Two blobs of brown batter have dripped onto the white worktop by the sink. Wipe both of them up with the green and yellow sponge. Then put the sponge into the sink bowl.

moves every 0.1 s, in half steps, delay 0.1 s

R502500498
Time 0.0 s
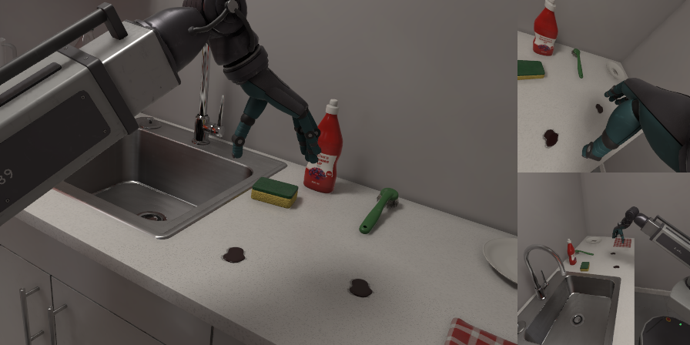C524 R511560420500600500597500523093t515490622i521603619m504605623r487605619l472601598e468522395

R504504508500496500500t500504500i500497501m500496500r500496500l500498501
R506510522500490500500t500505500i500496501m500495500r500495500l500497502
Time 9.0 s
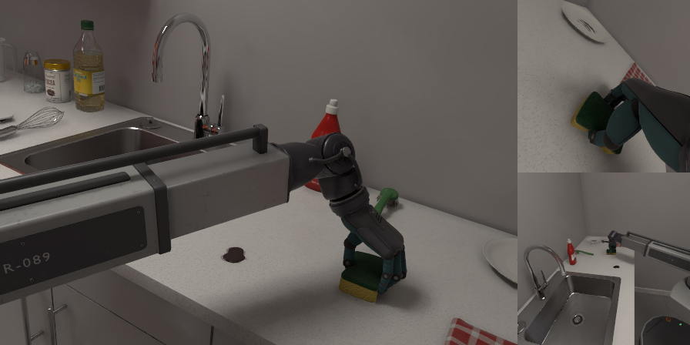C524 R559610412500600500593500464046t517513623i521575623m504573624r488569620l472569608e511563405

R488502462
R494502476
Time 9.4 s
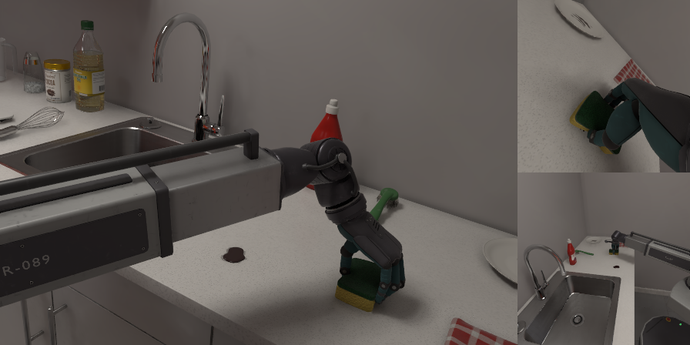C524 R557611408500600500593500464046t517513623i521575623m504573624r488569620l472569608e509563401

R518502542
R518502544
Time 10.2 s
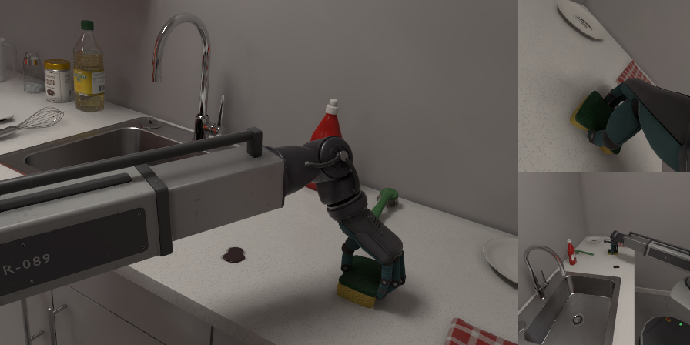C524 R557610408500600500593500464046t518513623i521575623m504573624r488569620l472569608e509563400

R504504506
R514500532
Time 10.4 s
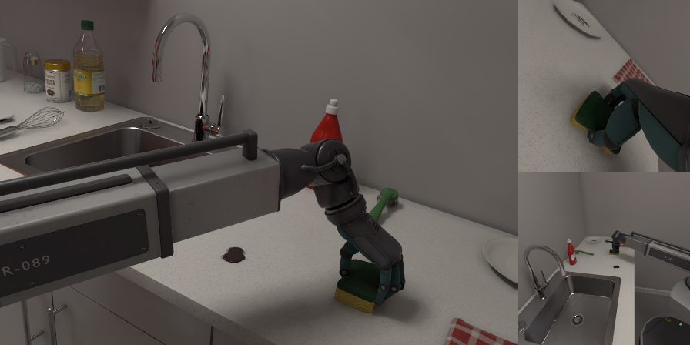C524 R557610407500600500593500464046t517513623i521575623m504573624r488569620l472569608e509563400

R514488530
R506474512
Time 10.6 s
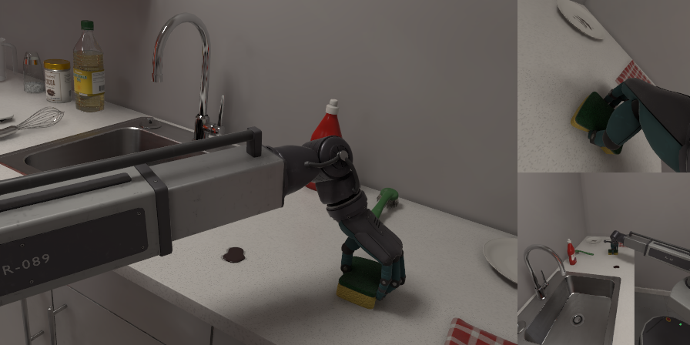C524 R558610411499600500593501464046t516513623i521575623m504573624r488569620l472569608e510563402

R492460504
R478452506
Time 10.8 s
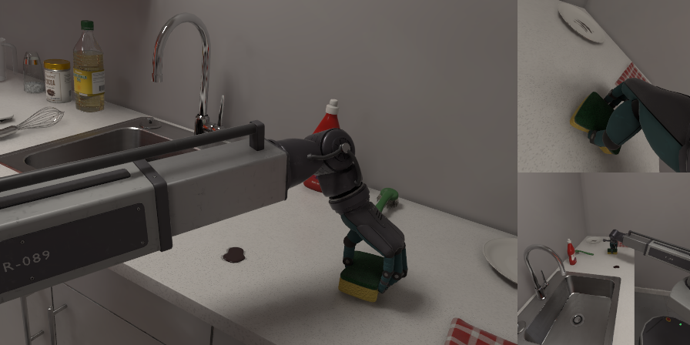C524 R557605412500600500593500464046t517513623i521575623m504573624r488569620l472569608e510559404

R454464512
R432480519
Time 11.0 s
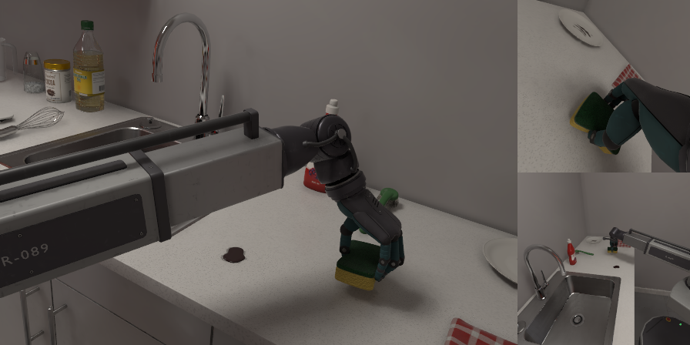C524 R553601413500600500593500464046t517513623i521575623m504573624r488569620l472569608e505555405

R414494523
R406498527500500500500
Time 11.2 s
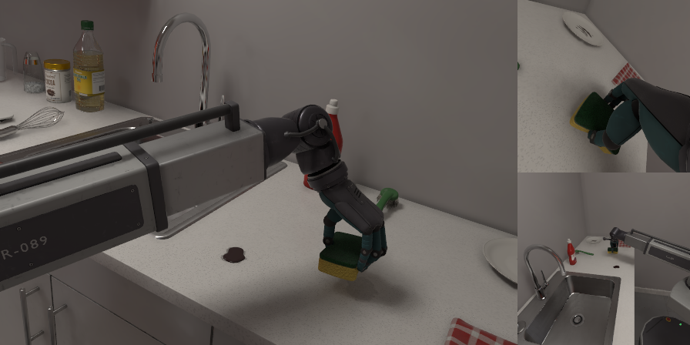C524 R544600416500600500593500464046t517513623i521575623m504573624r488569620l472569608e497555407

R402500527
R402500527
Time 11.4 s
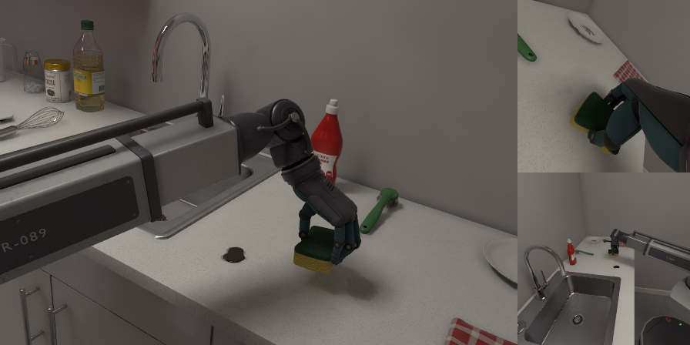C524 R536600418501600500593499464046t517513623i521575623m504573624r488569620l472569608e492555408

R402500527
R404500527
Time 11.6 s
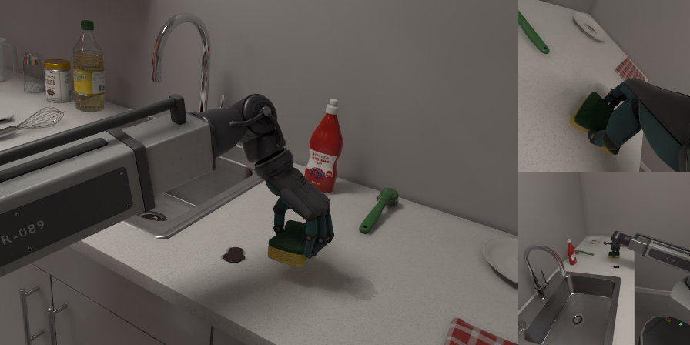C524 R523600422501600500593499464046t517513623i521575623m504573624r488569620l472569608e478555411

R410504525
R420508523
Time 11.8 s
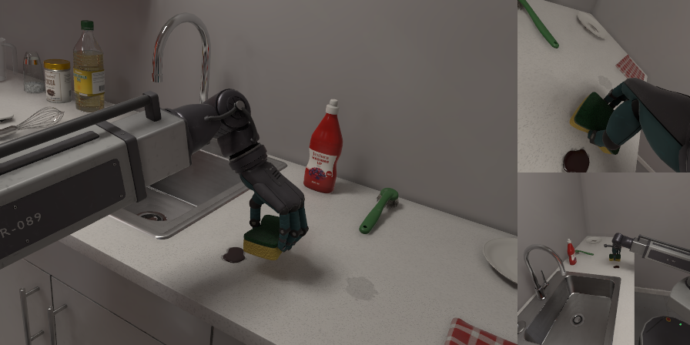C524 R513600425501600500593499464046t517513623i521575623m504573624r488569620l472569608e469555412

R442524516
R466538510
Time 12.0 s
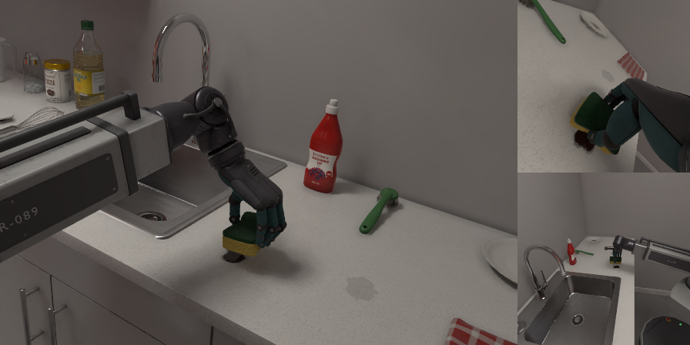C524 R505602427501600500593499464046t517513623i521575623m504573624r488569620l472569608e463557414

R486540504
R498534500
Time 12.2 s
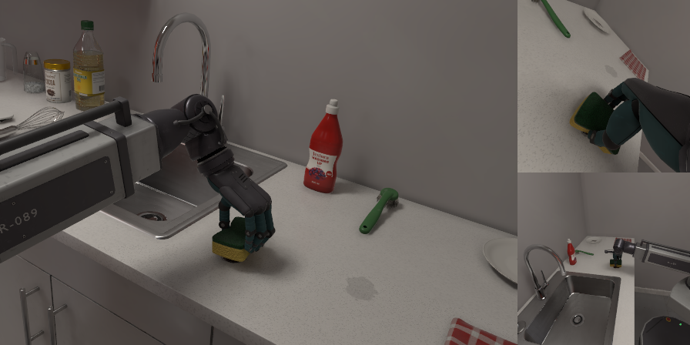C524 R503607427500600500593500464046t517513623i521575623m504573624r488569620l472569608e461561414

R502520498
hold
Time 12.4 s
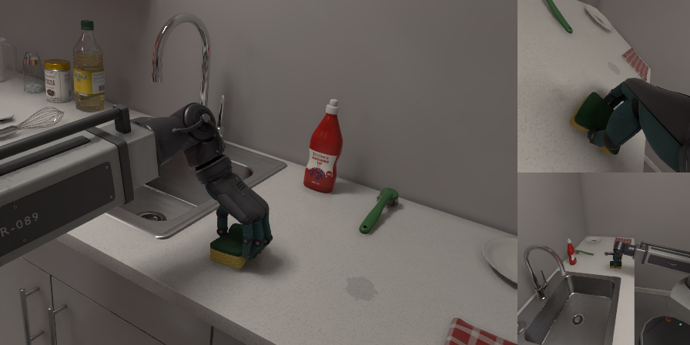C524 R503609428500600500593500464046t517513623i521575623m504573624r488569620l472569608e461562414

hold
hold
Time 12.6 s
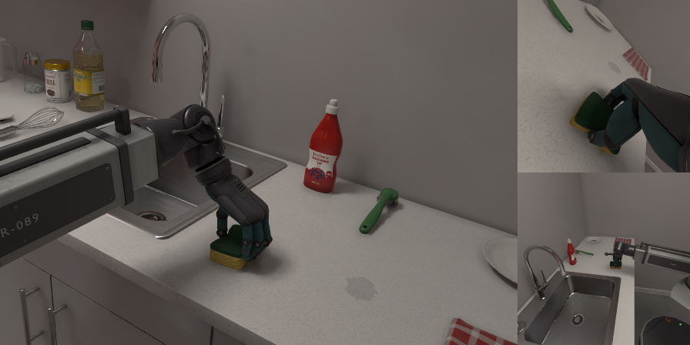C524 R503609427500600500593500464046t517513623i521575623m504573624r488569620l472569608e461563414

hold
hold
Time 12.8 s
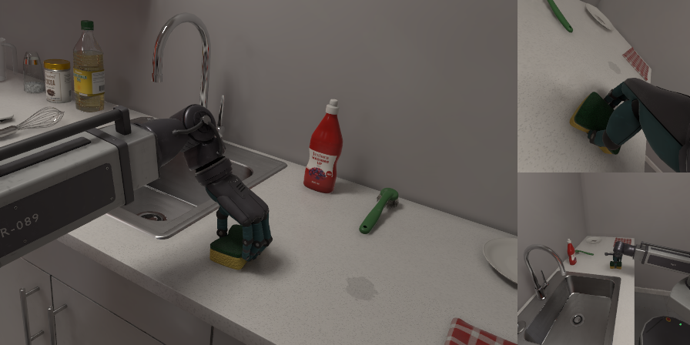C524 R503609427500600500593500464046t517513623i521575623m504573624r488569620l472569608e461563414

hold
R506502510
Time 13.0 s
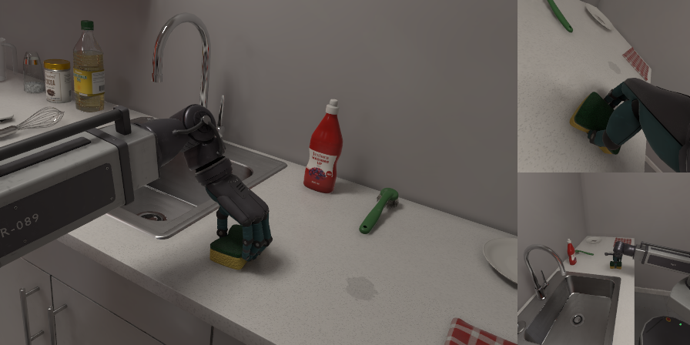C524 R503609427500600500593500464046t517513623i521575623m504573624r488569620l472569608e461563414

R510502518
R508504510
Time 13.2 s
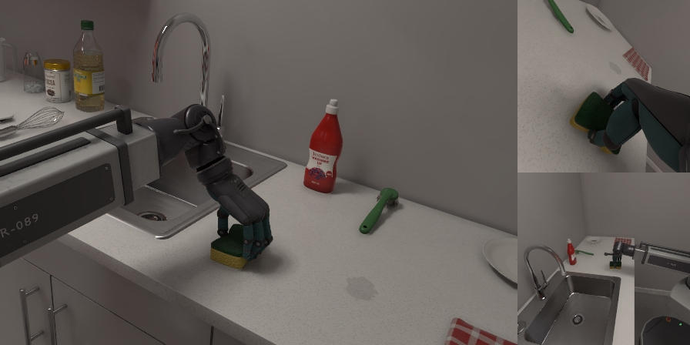C524 R504610429500600500593500464046t517513623i521575623m504573624r488569620l472569608e462563416

R502504496
R494502480
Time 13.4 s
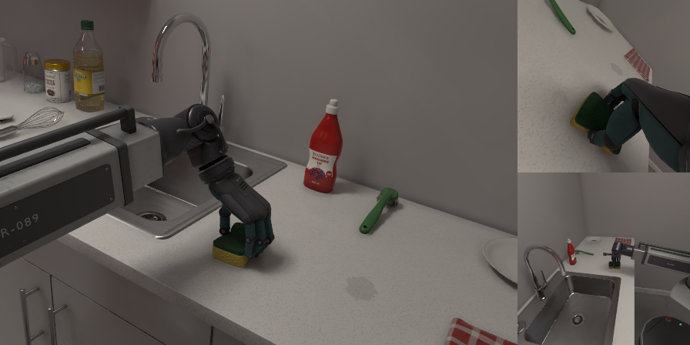C524 R504610430500600500593500464046t517513623i521575623m504573624r488569620l472569608e462563416

R490502470
R492504472
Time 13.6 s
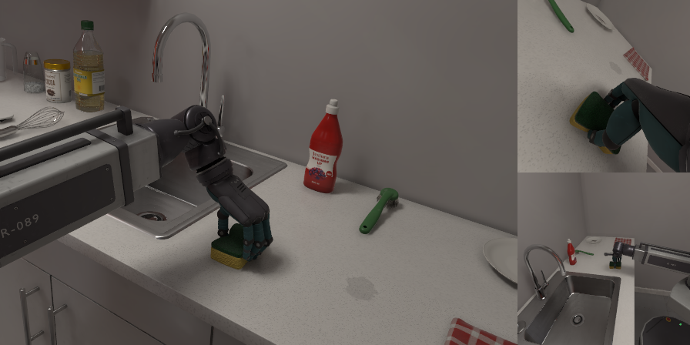C524 R503610427500600500593500464046t517513623i521575623m504573624r488569620l472569608e461563413

R498504482
R504504504
